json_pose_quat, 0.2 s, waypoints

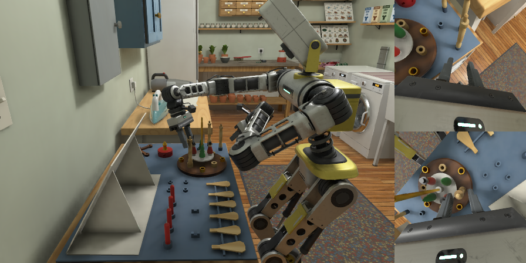R 487 -3 131, -31 17 -94, 49 87 -1, 35. L 274 -148 97, 45 -49 -74, -74 -67 0, 33. Base. Camera 461 1005 562, -1 -94 -35, -100 1 0
{"right": {"position": [0.487, -0.003, 0.131], "rotation": [0.173, -0.252, -0.951, -0.042], "gripper": 0.035}, "left": {"position": [0.274, -0.148, 0.097], "rotation": [0.144, 0.853, -0.380, 0.328], "gripper": 0.033}, "base": [0.000, 0.000, 0.000]}

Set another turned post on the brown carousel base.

{"right": {"position": [0.497, -0.009, 0.162], "rotation": [0.172, -0.255, -0.951, -0.041]}, "left": {"position": [0.274, -0.148, 0.098]}}
